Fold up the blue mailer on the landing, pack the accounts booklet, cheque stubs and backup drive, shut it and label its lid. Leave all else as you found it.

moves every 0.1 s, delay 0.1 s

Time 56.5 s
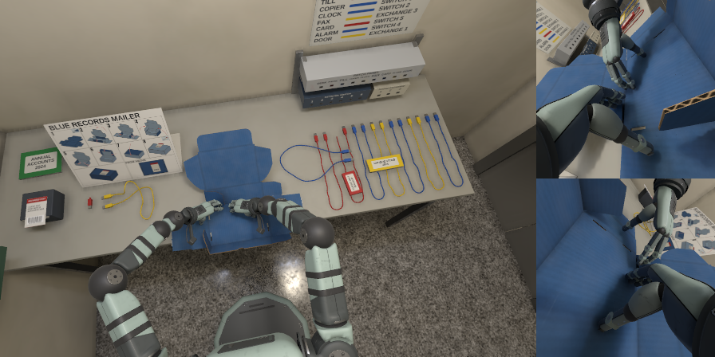C569 R475806330497600503404497527081t513492604i517588605m504585605r490590602e533707289 L444801325507600505421509439081t513510603i518410604m503411605r489411602e397712259

L473478478r500499500
L470482477e475486474
L469486478e476491473
L469489479
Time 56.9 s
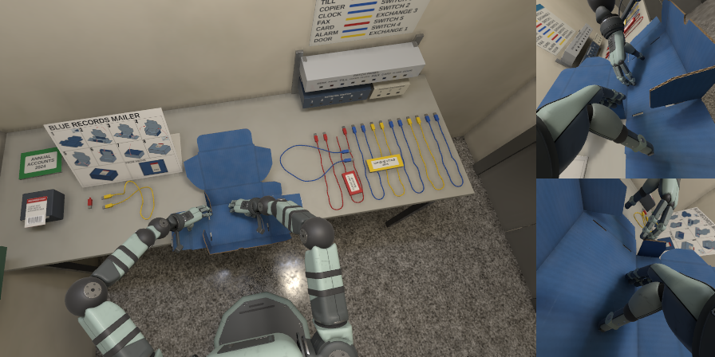C569 R475806330497600503404497527081t513492604i517588605m504585605r490590602e533707289 L433792316507600506421509439081t513510603i518411604m503411605r490409602e387704249

L480494486
L493498495r500501500
hold
R505513498
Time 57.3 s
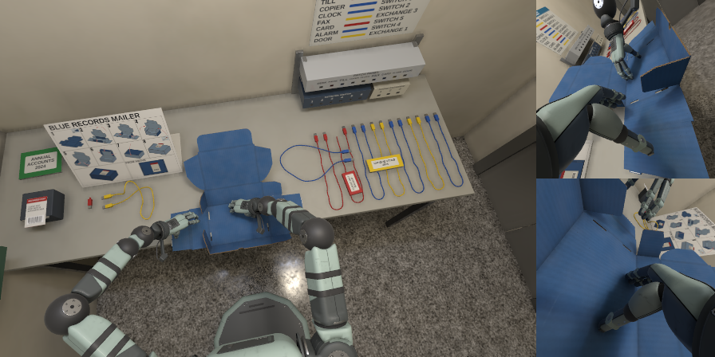C569 R475806330497600503404497527081t512492604i517588605m504585605r490590602e533708289 L424789310507600506421509439081t513510603i518411604m503411605r490410602e381701241

hold
hold
hold
L501501502
hold
